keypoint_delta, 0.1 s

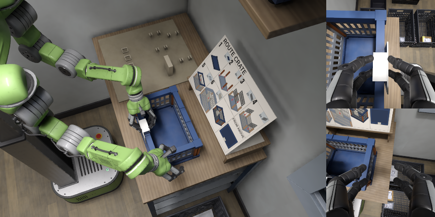R 18 1015 314, 47 84 27, 49 0 -87, 61, tips 18 -39 147, 18 38 146, -18 38 146, -18 -38 146. L -100 1091 500, 15 90 -41, -94 0 -33, 27, tips 18 21 146, 18 -22 146, -18 -22 146, -18 22 146. Base. Camera 1268, -1 88 47, 100 2 0

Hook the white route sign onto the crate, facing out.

R500500500502500496498500504t500500500i500500500m500500500r500499500 L502506501515500505487499495t500484494i500523491m500522492r500478492 B500500500
